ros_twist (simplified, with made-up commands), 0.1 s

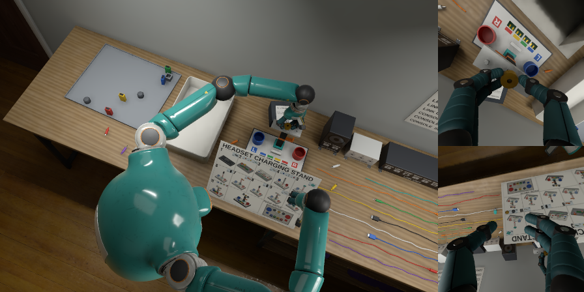R 498 -139 329, 19 16 -97, -67 74 -1, 47, tips 0 -33 146, 12 31 146, -12 31 146. L 614 211 229, -4 0 -100, -99 10 3, 26, tips 0 21 145, 12 -21 146, -12 -22 146. Base. Camera 55 -317 1492, 18 38 -91, 95 -32 6

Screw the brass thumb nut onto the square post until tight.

right_twist: {linear: {x: 0.000, y: 0.000, z: 0.000}, angular: {x: 0.00, y: 0.00, z: 0.00}}
right_gripper: {position: 0.047}
right_thumb: {thumb_x: 0.000, thumb_y: 0.000, thumb_z: 0.000}
right_index: {index_x: 0.000, index_y: 0.000, index_z: 0.000}
right_middle: {middle_x: 0.000, middle_y: 0.000, middle_z: 0.000}
left_twist: {linear: {x: -0.007, y: -0.011, z: 0.008}, angular: {x: 0.05, y: 0.01, z: 2.14}}
left_gripper: {position: 0.028}
left_thumb: {thumb_x: 0.000, thumb_y: 0.000, thumb_z: 0.000}
left_index: {index_x: 0.000, index_y: 0.000, index_z: 0.000}
left_middle: {middle_x: 0.000, middle_y: 0.000, middle_z: 0.000}
cmd_vel: {linear: {x: 0.000, y: 0.000}, angular: {z: 0.00}}
